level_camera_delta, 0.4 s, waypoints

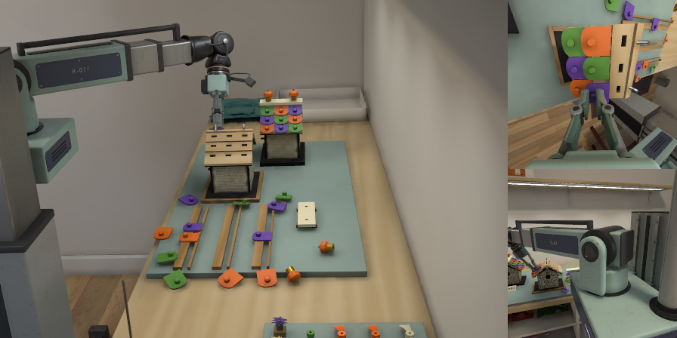R -129 553 1783, -4 87 -49, -6 -49 -87, 11. Base. Camera 730, -2 36 93, 100 5 0

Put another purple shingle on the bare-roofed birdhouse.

R500503498500500500489 B500500500
